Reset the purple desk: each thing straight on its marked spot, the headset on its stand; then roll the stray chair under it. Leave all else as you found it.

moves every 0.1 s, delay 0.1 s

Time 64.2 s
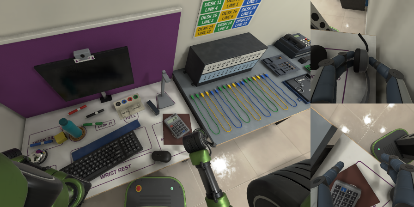C557 R559698305519598491457500410087t500447645i512551647m488551647e567652212 L341704242521579443406500465029t500521646i512475647m488476647e426655250 E500557

Lt500492497i500506498m500506498
Lt500483493i500513496m500513496
Lt500476489i500518494m500518494
hold
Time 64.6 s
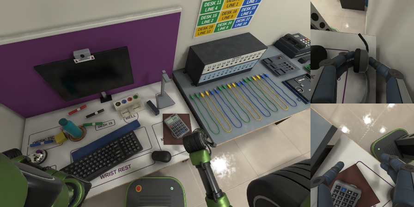C557 R559698305519598491457500410087t500447645i512551647m488551647e567652212 L341704242521579443406500465025t500519645i512477646m488477646e426655250 E500557

Li500518494m500518494
L501500500t500479491
hold
hold
L500500500
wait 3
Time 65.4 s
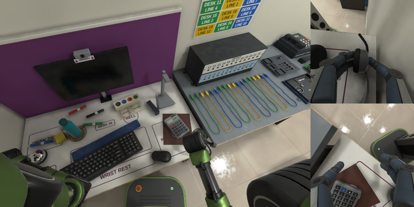C557 R559698305519598491457500410087t500447645i512551647m488551647e567652212 L341705242522579443406500465025t500519644i512477646m488477646e426655250 E500557

R491499510503503504500t500509500i500492500m500492500
R480499523506506508500t500512500i500488500m500489500
R468497540514512517500t500512500i500488500m500489500
R461495551521517525500t500512500i500488500m500488500
R460491560528522532500t500511500i500489500m500488500
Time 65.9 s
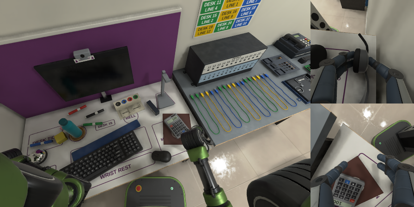C557 R551698314506600499449503414064t500459645i512540647m488541647e565654218 L340705242522579443406500465025t500519644i512477646m488477646e426655250 E500557

R461487564532523534500t500506499i500495499m500495499
R465484566535523534500t500502500i500497500m500497500
R467482567537522533500t500505499i500496499m500496499
R470480567538521531500t500512498i500490499m500490499
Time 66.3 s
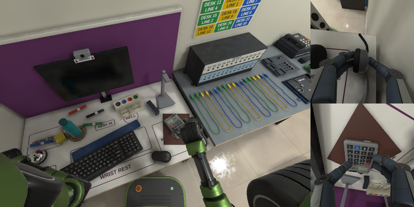C557 R537694337474589538425507434048t500467645i512532646m488533646e564655222 L340705242521579443406500465025t500519644i512477646m488477646e426655250 E500557

R471478567538519529500t500503500i500498500m500498500
R472475567537516526500t500497501i500502501
R473473566535514522500i500504501
R475474565528511517500
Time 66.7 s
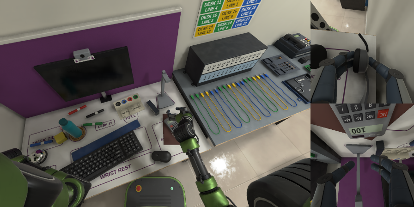C557 R528686359463557574412504453039t500472645i512528646m488528646e563657228 L340705242521579443406500465025t500519644i512477646m488477646e426655250 E500557

R477476563521508512500m500501500
R481483554512505507500
R485490544
R490498531502501501500
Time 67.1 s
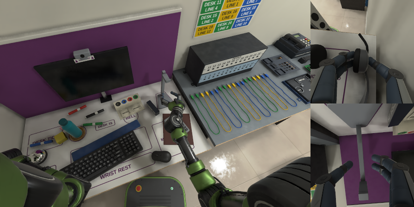C557 R520678381465528590407500464044t500469645i512530647m488530646e556658245 L341705242521579443406500465025t500519644i512477646m488477646e426655250 E500557

R493501522
R496502512
hold
hold
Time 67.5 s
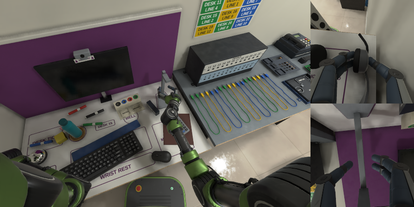C557 R516678390466526590406500465044t500469645i512530647m488530646e552657254 L341705242521579443406500465025t500519644i512477646m488477646e426655250 E500557

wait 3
R502499499
hold
R503499499
R502500499 Lt500480492i500519494
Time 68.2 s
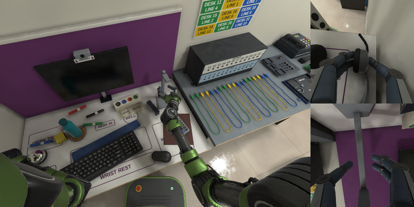C557 R516678391466526590406500465044t500469645i512530647m488530646e552657254 L341705242522579443406500465025t500519644i512477646m488477646e426655250 E500557

hold
hold
hold
R499501512500501500500t500505500i500495500m500495500
R496503524500502500500
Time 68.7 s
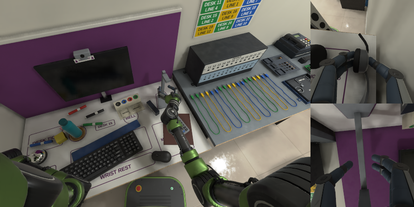C557 R516678391466526590406500465044t500469645i512530647m488530646e552657255 L341705242521579443406500465025t500519644i512477646m488477646e426655250 E500557

R494505530t500505500i500495500
R493505526t500505500i500495500m500496500
R496504516t500505500i500495500m500496500
Rt500505500i500495500m500496500
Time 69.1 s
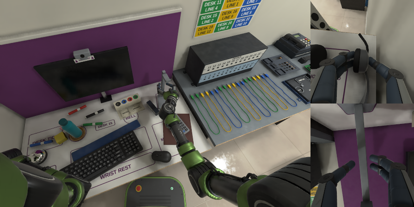C557 R514680400467526591406500466031t500476645i512524647m488524646e548655264 L341705242521579443406500465025t500519644i512477646m488477646e426655250 E500557

Rt500505500i500495500m500496500
Rt500505500i500495500m500496500
Rt500505500i500495500m500496500
Rt500505500i500499500m500496500
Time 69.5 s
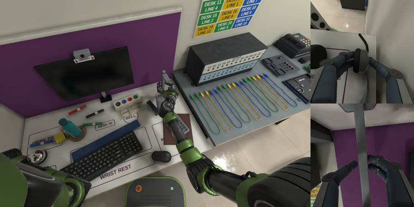C557 R514680401467526591406500466020t500482645i512519647m488519646e548655265 L341705242521579443406500465025t500519644i512477646m488477646e426655250 E500557

Rt500505500m500496500
R501499499t500505500m500496500
Rt500499500m500496500
Rt500505498i500494498m500497499
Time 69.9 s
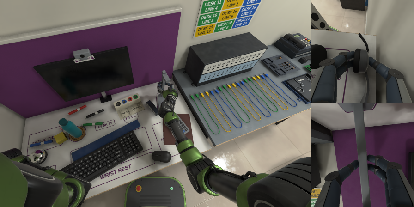C557 R514680401467526591406500466015t500486646i512519647m488515647e548655265 L341705242521579443406500465025t500519644i512477646m488477646e426655250 E500557

Rt500513494i500487496m500491496
Rt500521489i500482493m500485493
Rt500522488i500482492m500484493
Rt500520489i500481492m500486494
Rt500511495i500488496m500492497
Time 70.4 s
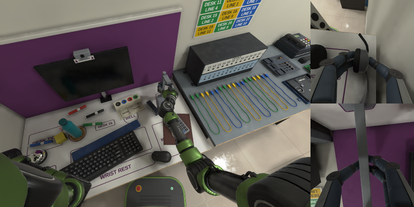C557 R514680401467526591406500466000t500498640i512510644m488506642e548655265 L341705241521579443406500465025t500519644i512477646m488477646e426655250 E500557

Rt500509496i500492498
Ri500492497
Rt500482506i500510503m500511504
Rt500479506i500517503m500517504
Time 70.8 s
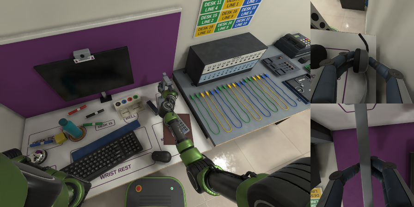C557 R514680401467526591406500466000t500500640i512506643m488506643e548655265 L341705242521579443406500465025t500519644i512477646m488477646e426655250 E500557

R502499498t500479505 Li500519493m500519493
Rt500487502m500510501
R502499497
R503497493
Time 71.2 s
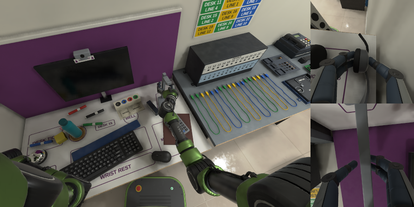C557 R514680401467526591406500466026t500479645i512522646m488521647e548655265 L341705242521579443406500465025t500519644i512477646m488477646e426655250 E500557

R505496488t500499500
R507494481
R508493478
R506495483
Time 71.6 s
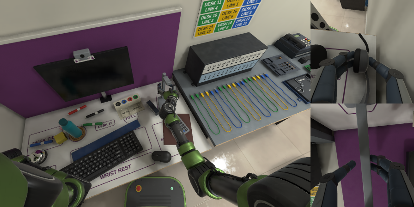C557 R516679396467526591406500466031t500476646i512524647m488523646e550656259 L341705242521579443406500465025t500519644i512477646m488477646e426655250 E500557

R504497491i500499500
hold
hold
R504497485500499500500t500496500i500504500m500504500
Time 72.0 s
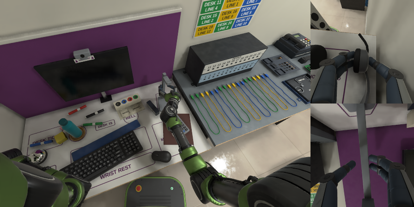C557 R517678394467526591406500466031t500476645i512523647m488524647e551657257 L341705242521579443406500465025t500519644i512477646m488477646e426655250 E500557

R507496474500498500500t500493500i500507500m500507500
R505498477
R501500492
R498501503
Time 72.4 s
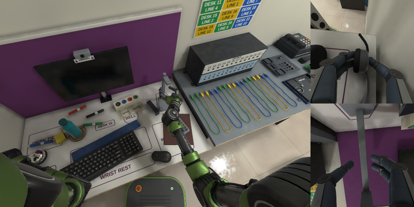C557 R518677388466526590406500465042t500470646i512529647m488529647e554658251 L341705242521579443406500465025t500519645i512477646m488477646e426655250 E500557

hold
R500501501500499500500
hold
hold
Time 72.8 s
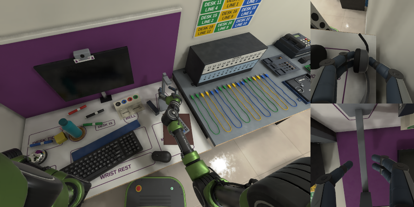C557 R517678388465526590407500464044t500469646i512530647m488530647e553657252 L341705242521579443406500465025t500519645i512477646m488477646e426655250 E500557

hold
R498502508t500504500i500496500m500496500
R495504517t500505500i500495500m500495500
R493505522t500505500i500495500m500495500
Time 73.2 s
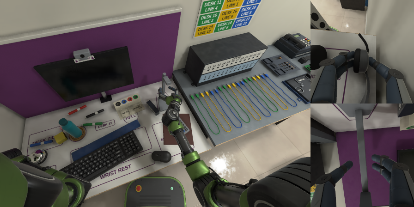C557 R517678389465526590407500464043t500470646i512530647m488530647e553657253 L341705242521579443406500465025t500519645i512477646m488477646e426655250 E500557

R493505519t500505500i500495500m500495500
R496503511t500505500i500495500m500495500
Rt500505500i500495500m500495500
R500499500t500505500i500495500m500495500
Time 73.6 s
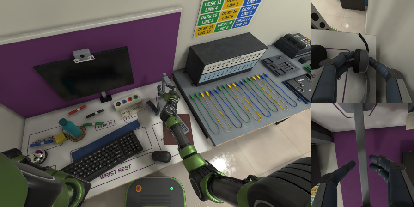C557 R515680396465526590407500464029t500477646i512522647m488523647e550656260 L341705242521579443406500465025t500519645i512477646m488477646e426655250 E500557

Rt500505500i500495500m500495500
Rt500505500i500495500m500495500
Rt500505500i500495500m500495500
Rt500505500i500499500m500495500
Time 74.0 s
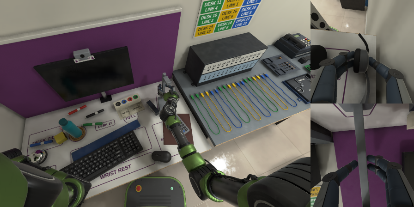C557 R514680396465526590407500464017t500483646i512518647m488517647e550656260 L341705242521579443406500465025t500519645i512477646m488477646e426655250 E500557

Rt500503500i500501500m500495500
Rt500504499i500496499m500497499
Rt500512494i500488496m500491496
Rt500520490i500481493m500484493
Rt500522488i500480492m500483492
Rt500521489
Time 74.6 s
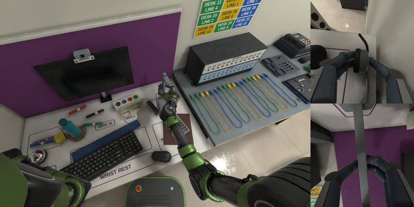C557 R514680396465526590407500464011t500487644i512516647m488513646e550656260 L341705242521579443406500465025t500519645i512477646m488477646e426655250 E500557

Ri500480492
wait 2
R500493503
R498488507
R496489511501501500500
R495495512
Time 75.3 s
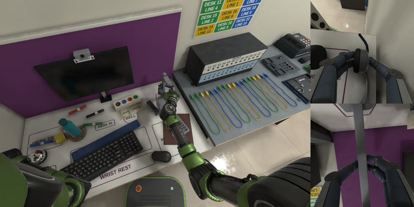C557 R514679397465527590407500464010t500487644i512516647m488512646e550656261 L341705242521579443406500465025t500519645i512477646m488477646e426655250 E500557

R496505508501501500500t500519491i500478491m500488495
R499511502500501500500t500510495i500490496m500492497
R501509499
Rt500488506i500508504m500505504
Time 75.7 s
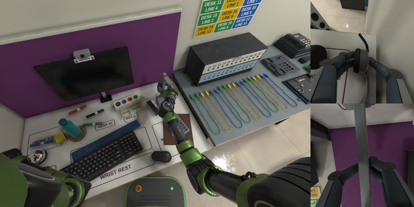C557 R513679401466526591406500465000t500498639i512504643m488504642e548655264 L341705241521579443406500465025t500519645i512477646m488477646e426655250 E500557

Rm500503504
Rm500502503
Ri500503501m500498501
Rt500504499i500496499m500498499
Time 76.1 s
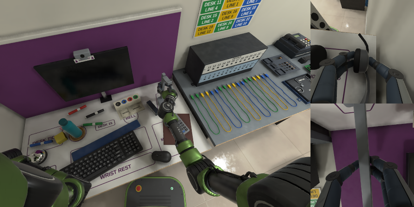C557 R513680400466526591406500465004t500488645i512511646m488507646e548655265 L341705242521579443406500465025t500519645i512477646m488477646e426655250 E500557

Rt500501500i500499500m500499500
Rt500504500i500496500m500498500
Rt500493501i500507501m500511501
Rt500485500i500515500m500519500
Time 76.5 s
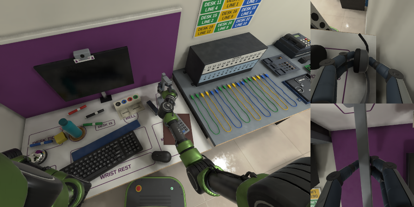C557 R513680400466526591406500465001t500490645i512509646m488505646e548655265 L341705242521579443406500465025t500519645i512477646m488477646e426655250 E500557

Rt500483500i500517500m500519500
Rm500513500
Rm500507500
hold
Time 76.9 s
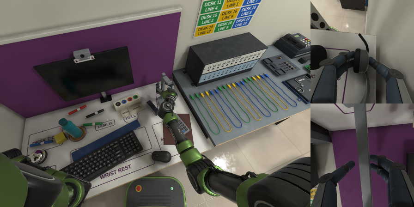C557 R513680400466526591406500465037t500472645i512526647m488526646e548655265 L341705242521579443406500465025t500519645i512477646m488477646e426655250 E500557

R502499497500498500500
R503499489500493500500
R505499481500489500500
R506498478500487500500
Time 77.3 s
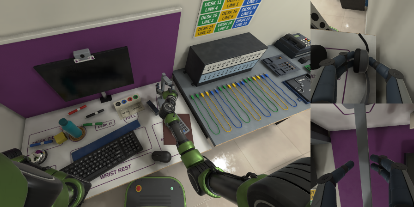C557 R513680399463526589408500461038t500472645i512527647m488527646e549655263 L341705242521579443406500465025t500519645i512477646m488477646e426655250 E500557

R505497480500488500500
R504497487 Lt500480492
hold
R501499498501499501500
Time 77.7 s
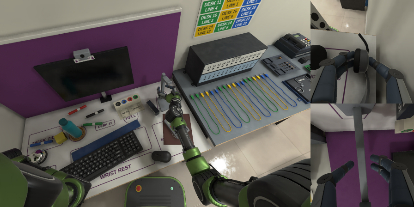C557 R514680393452527584413500450038t500472645i512527647m488527646e553657256 L340705242521579443406500465025t500519645i512477646m488477646e426655250 E500557

hold
hold
hold
R500500500t500505500i500495500m500495500
hold
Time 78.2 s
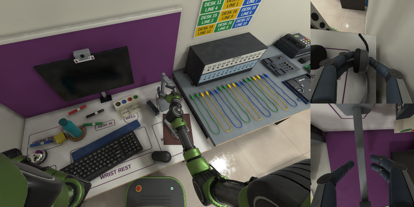C557 R514680392451526584414500450038t500472645i512527647m488527646e553657255 L341705242521579443406500465025t500519645i512477646m488477646e426655250 E500557

Rt500505500i500495500
R501499500t500505500i500495500m500495500
Rt500505500i500495500
Rt500505500i500495500m500495500
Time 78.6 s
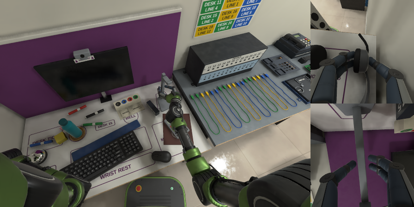C557 R514680393451526584414500450025t500479645i512520647m488521646e553657256 L341705242521579443406500465025t500519645i512477646m488477646e426655250 E500557

Rt500505500i500495500m500495500
Rt500505500i500495500m500495500
Rt500499500i500495500m500495500
Rt500499500i500499500m500498500
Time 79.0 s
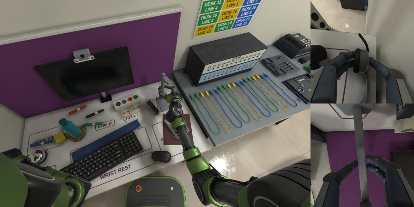C557 R514680393451526584414500450016t500483646i512516647m488516647e553657256 L341705242521579443406500465025t500519645i512477646m488477646e426655250 E500557

Rt500509497i500494498m500494498
Rt500519492i500488495m500489495
Rt500525488i500483492m500484493
Rt500523489i500483492m500484493
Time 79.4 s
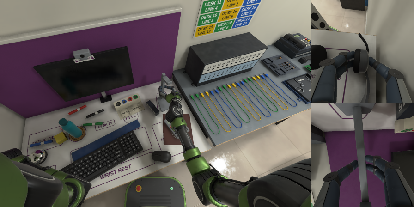C557 R514680393451526584414500450012t500485645i512514646m488514646e553657256 L341705242521579443406500465025t500519645i512477646m488477646e426655250 E500557

Ri500482492
Rm500484493
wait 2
R499497504500503500500
R498496509500507500500
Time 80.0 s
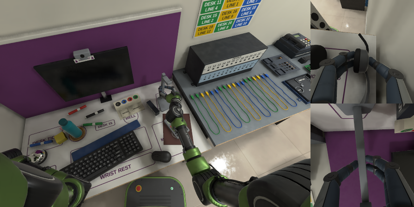C557 R514680393452526584413500450012t500485645i512514646m488514646e553657256 L341705242521579443406500465025t500519645i512477646m488477646e426655250 E500557

R496495516500511500500
R496496519500513500500
R496498516500511500500
R498501510500507500500
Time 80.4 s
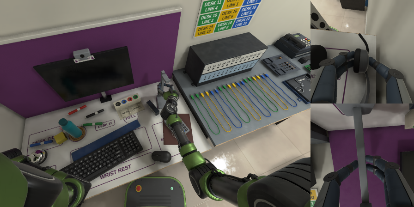C557 R513680399464526589407500462012t500485645i512514646m488514646e549655263 L341705241521579443406500465025t500519645i512477646m488477646e426655250 E500557

hold
R501500501
R501500499500501500500
hold
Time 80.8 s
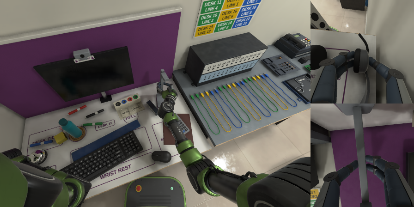C557 R512680400466526590406500465012t500485645i512514646m488514646e548655265 L341705242521579443406500465025t500519645i512477646m488477646e426655250 E500557

hold
hold
Rt500517493i500486495m500487495 L503487501503500501500
R501499498t500506498i500495499m500496499 L507474504506500502500
Rt500499500i500501500m500501500 L519460512512500505500
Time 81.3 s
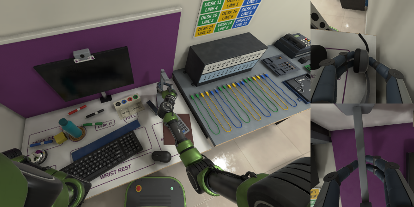C557 R513680400467526591406500465013t500485645i512514647m488514646e548655265 L341703242521580444406500465025t500519645i512477646m488477646e428656249 E500557

R502498496t500498500i500502500m500502500 L532454522517500506500
R505496488t500497500i500503500m500503500 L545453533520500507500
R510493476t500497500i500504500m500504500 L553455540521500507500
R517490458t500488500i500512500m500512500 L557460545522500507500
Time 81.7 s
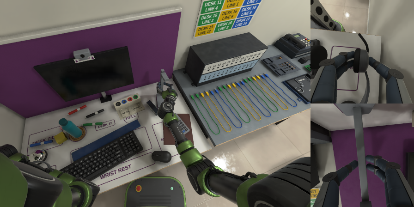C557 R513679398467526591406500465019t500481645i512517647m488517646e550656261 L352688251514591461406499465025t500519645i512477646m488477646e440658245 E500557

R524490443499499499500t500481500i500519500m500519500 L558465548522500507500
R530495432493496494500t500475500i500525500m500525500 L558470552522500507500
R535501429485493488500t500476500i500525499m500525500 L558475554521499507500t500481493
R537507429478490481500i500517499 L557480557521499507500
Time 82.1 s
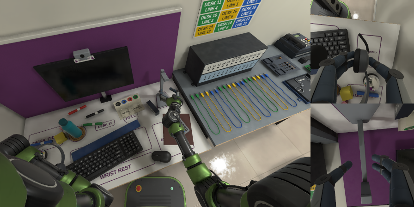C557 R521677379466532588407502463062t500459646i512539647m488539647e558658241 L371677269504599485406499465025t500519645i512477646m488477646e451658239 E500557

R537512431473487475500 L556485559521500506500
R536516431469485469500 L555490561522500506500
R535519432467483464500 L554495562522500506500
R534521432467482460500 L554499563522500507500
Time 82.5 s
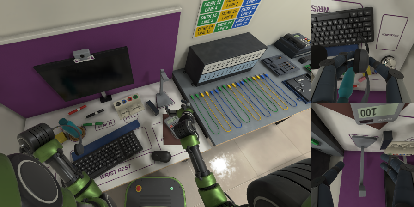C557 R534682355469567567416514447087t500448645i512551646m488551647e562656225 L389671290495599509406499465025t500520645i512477646m488477646e455657230 E500557

R534523432468482459500 L553502564522500507500
R534523431472483459500 L554505563522500507500
R533523430476485463500 L554507563522501506500
R533521431482488470500 L556508561521501506500
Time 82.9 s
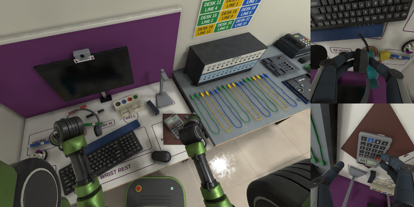C557 R545690334494593537437525427087t500448645i512551646m488551647e565654219 L405672310487594531407499464025t500520645i512477646m488477646e452656224 E500557

R531518435488492478500 L558510560520501506500
R527514444493495487500 L561510557520500506500
R521510457 L564511555519500506500
R513506474 L566510552519501506500
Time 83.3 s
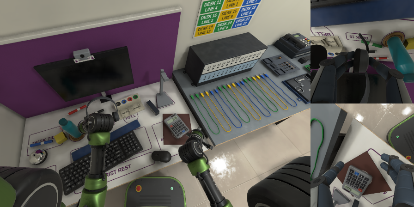C557 R557697309520596522455528415087t500448645i512551646m488551647e577646203 L427675333479581554407499465025t500520645i512477646m488477646e444657230 E500557

L569510549518501505500
L572508544517501505500
R500500499 L574507540515501505500
L576505535514501505500
